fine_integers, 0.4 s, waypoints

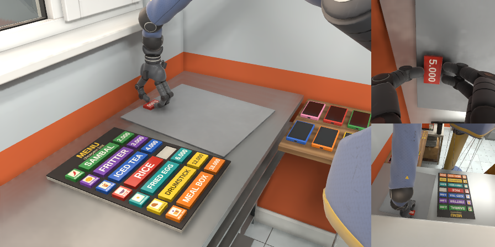R 231 -1112 20, 4 -3 -100, -61 79 -5, 38, tips 0 -31 159, 15 30 161, -15 30 160. Base. Camera 494 177 661, -26 -83 -49, -95 30 0
23050,-111204,1999,-9972,29534,-671,3778,0,-3061,15910,1517,2962,16068,-1517,2971,16048,0,0,0

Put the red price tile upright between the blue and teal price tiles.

23061,-111221,1973,-9972,29532,-667,3090,0,-2837,15888,1517,2631,16028,-1517,2627,16003,3,0,3
